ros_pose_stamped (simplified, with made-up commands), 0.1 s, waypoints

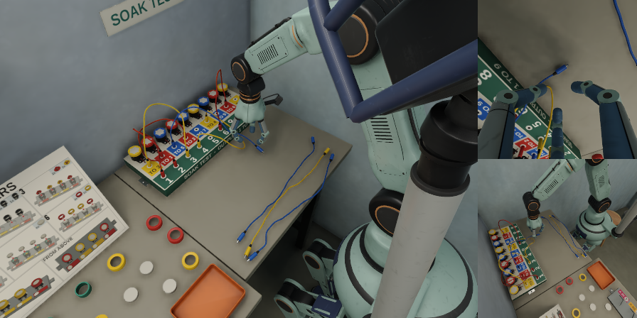R 432 -65 75, -2 0 -100, -48 88 1, 47, tips 0 -28 147, 29 17 148, -29 17 147. Base. Camera -1 489 781, 43 -49 -76, -77 -64 -3
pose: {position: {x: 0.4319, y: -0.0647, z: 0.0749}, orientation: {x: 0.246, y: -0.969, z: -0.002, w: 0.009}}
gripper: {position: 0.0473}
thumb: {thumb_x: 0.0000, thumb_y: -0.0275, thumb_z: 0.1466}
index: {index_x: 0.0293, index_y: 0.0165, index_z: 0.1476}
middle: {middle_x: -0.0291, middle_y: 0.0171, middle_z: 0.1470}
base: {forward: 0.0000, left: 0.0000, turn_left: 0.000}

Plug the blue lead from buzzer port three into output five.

pose: {position: {x: 0.4320, y: -0.0646, z: 0.0751}, orientation: {x: 0.246, y: -0.969, z: -0.002, w: 0.009}}
gripper: {position: 0.0362}
thumb: {thumb_x: 0.0000, thumb_y: -0.0264, thumb_z: 0.1464}
index: {index_x: 0.0215, index_y: 0.0123, index_z: 0.1465}
middle: {middle_x: -0.0236, middle_y: 0.0136, middle_z: 0.1470}
base: {forward: 0.0001, left: -0.0001, turn_left: 0.000}
